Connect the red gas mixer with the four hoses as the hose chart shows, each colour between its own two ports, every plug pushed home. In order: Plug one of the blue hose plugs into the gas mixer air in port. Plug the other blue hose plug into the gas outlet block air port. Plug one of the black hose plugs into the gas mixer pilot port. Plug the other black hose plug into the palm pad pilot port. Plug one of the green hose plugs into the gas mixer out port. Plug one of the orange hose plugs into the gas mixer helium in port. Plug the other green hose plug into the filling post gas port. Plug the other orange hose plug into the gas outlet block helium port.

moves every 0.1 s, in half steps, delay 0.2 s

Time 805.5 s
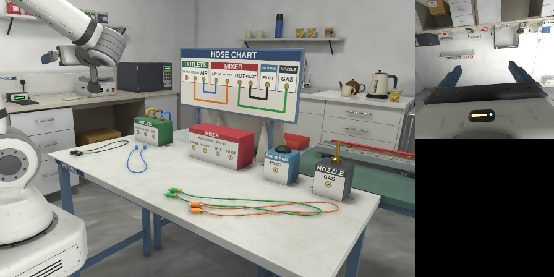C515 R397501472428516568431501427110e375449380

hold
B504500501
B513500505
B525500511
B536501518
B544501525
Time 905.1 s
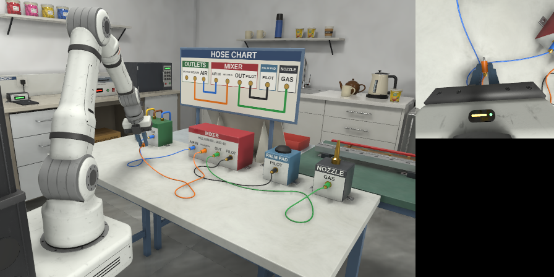C515 R429590565514593535599486496014e417478469

R432500610505548512500
R434500609505548512500
R438502605505546509500
R447506600505540506500
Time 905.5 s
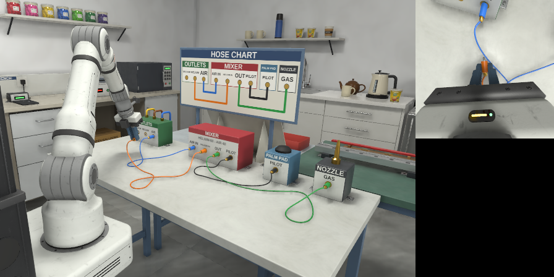C515 R415590587518594530592494462014e411488486

R471512588504530505500
R494518575504520505500
R510520554503510503500
R515516537503504500500
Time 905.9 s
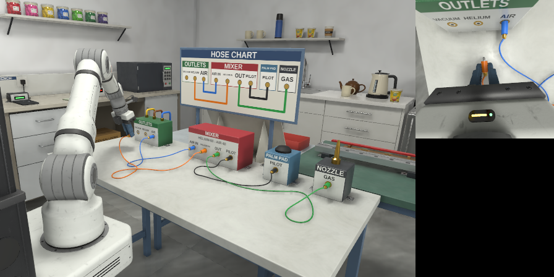C515 R407592607522594527580499440014e405504502

R514510520
R509504508
R504500502
hold
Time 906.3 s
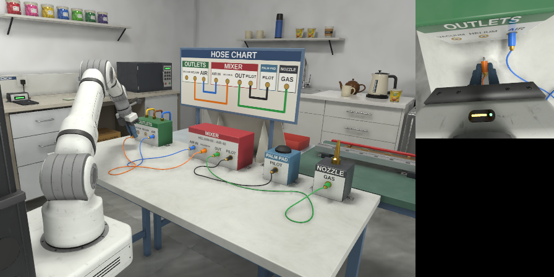C515 R409595614522594527578500437014e405512509

R500500500
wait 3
R501498502
R505498506
R515500516
R523500522
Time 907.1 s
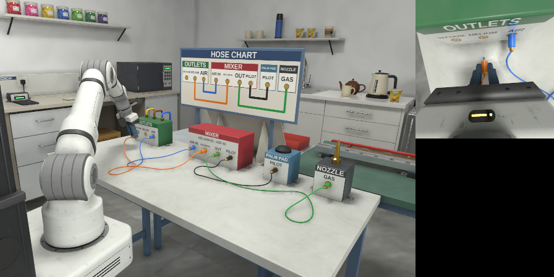C515 R410595614522594527578500437014e405512509

R527500527498500501500
R526498525
R521500522
R517500517
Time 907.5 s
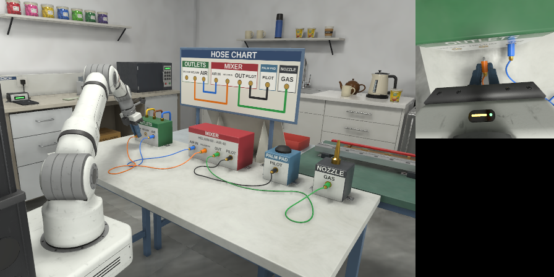C515 R414595618522594527578500437014e407517512

R513500515
R513498515
R515500516
R517500517
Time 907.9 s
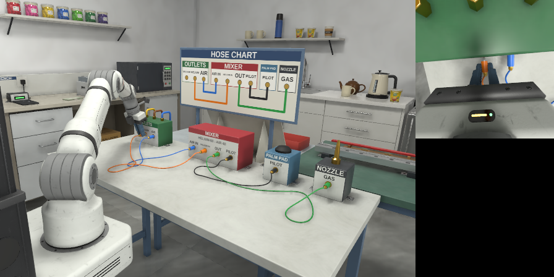C515 R417595622521594526578500437014e409522515

R517500517
hold
R512500511
hold
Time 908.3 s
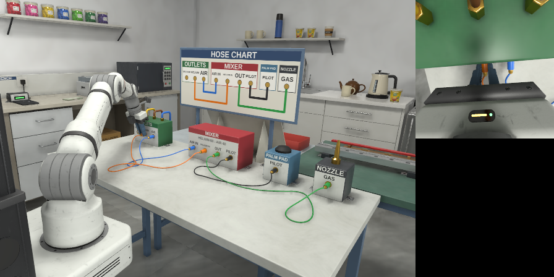C515 R418595623521595525578500437014e410525517

R508500506
R505500503
R502500499
R498500494
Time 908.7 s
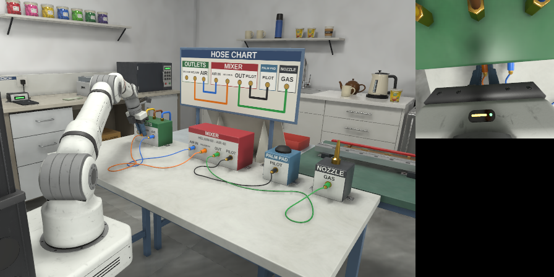C515 R418595623521594526578500437014e410525517

hold
hold
hold
R498500494497502500516
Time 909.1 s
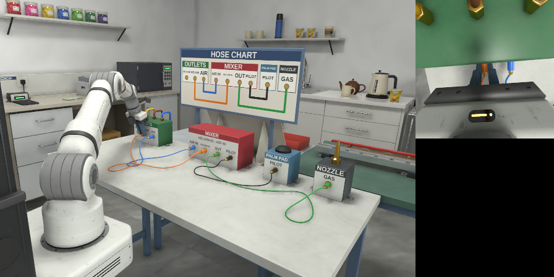C515 R418595623522594527578500438014e410523516

hold
R497500497500500500500
hold
R500498500500500500500
hold
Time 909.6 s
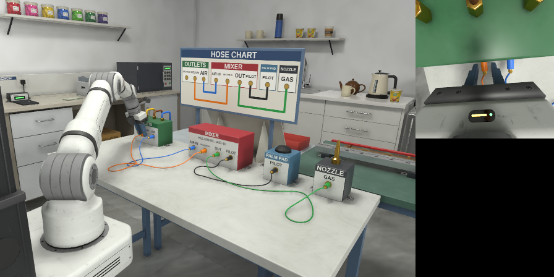C515 R418595623522594527578500437030e409523516

R499500498
hold
hold
hold
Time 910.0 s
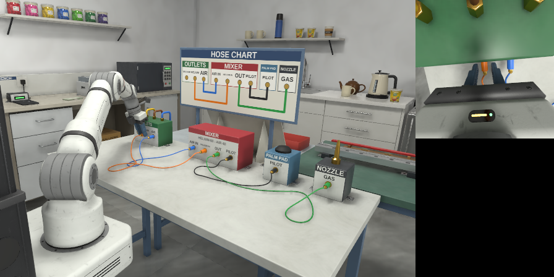C515 R418595623522594527578500437030e409523516

R500498500
R499494498
R496482495
R492470491500500500505
R487456485
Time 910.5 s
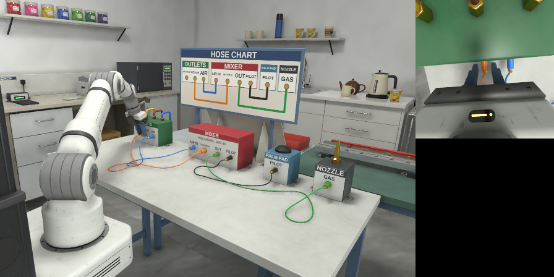C515 R418594622522594527578500437030e409522516

R482448478500500500522
R475442469
R468444461500500500531
R463446455
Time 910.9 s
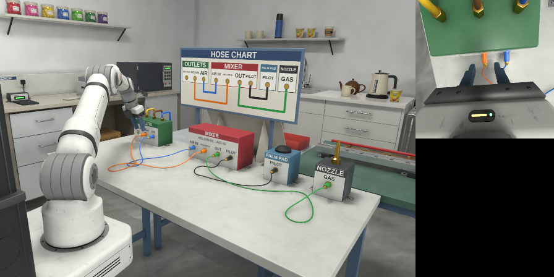C515 R415585619522594527578500437048e408517512

R461448452500500500536
R461448452
R464452452498500501530
R468462461
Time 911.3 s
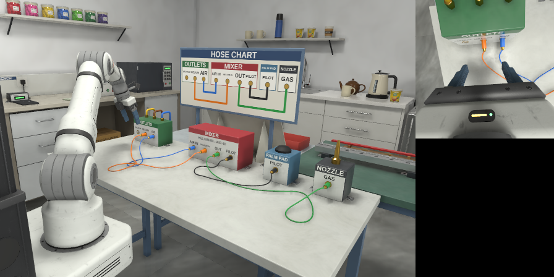C515 R407574610522594527578500437083e405505504

R476472471500500500514
R486482483
R492490491
hold
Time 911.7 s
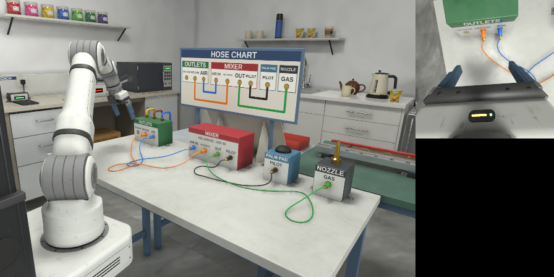C515 R402567603522594527578500437110e403498497

hold
hold
hold
hold
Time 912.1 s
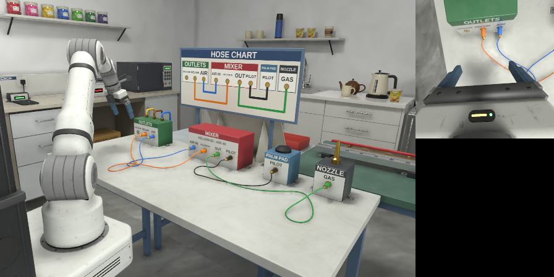C515 R401566602522594527578500437110e403497496

hold
hold
hold
hold
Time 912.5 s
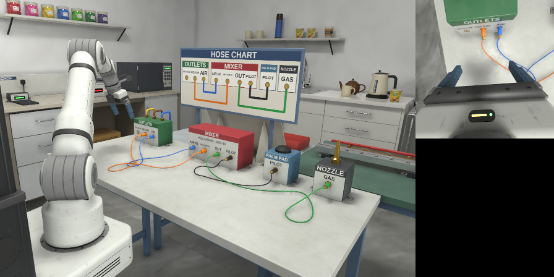C515 R401566602522594527578500437110e403497496

hold
hold
hold
hold
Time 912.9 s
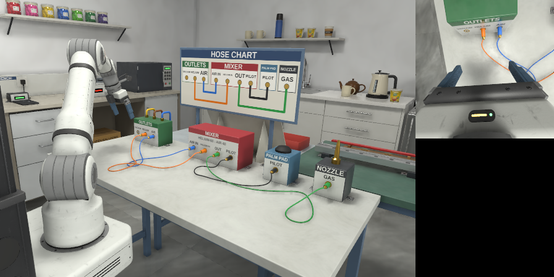C515 R401566602522594527578500437110e403497496

done
